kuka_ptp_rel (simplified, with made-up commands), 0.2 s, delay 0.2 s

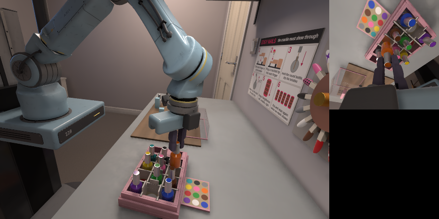R joints -2 45 -28 94 12 55 -7, 592 -152 124, 0 -1 -100, -70 -71 0, 14. Torso joints 495. Base. Camera 604 -494 342, -14 92 -36, 98 18 6

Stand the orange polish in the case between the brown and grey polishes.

PTP_REL {A1 0.48, A2 0.85, A3 0.76, A4 0.52, A5 1.16, A6 -1.58, A7 -0.12}
GRIP(0.5)
